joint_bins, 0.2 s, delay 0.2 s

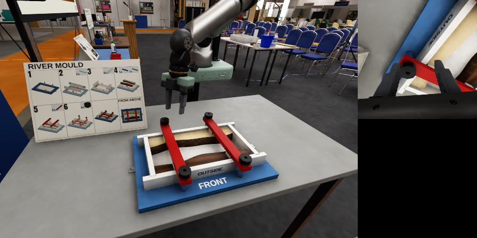R joints -9 58 -62 94 62 55 161, 551 -303 138, 12 -11 -99, 79 61 3, 52. Torso joints 584. Base. Camera 1081 -446 437, -81 24 -53, 27 96 3

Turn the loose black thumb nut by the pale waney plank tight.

98 116 120 149 125 114 111 120 128 128 128 128
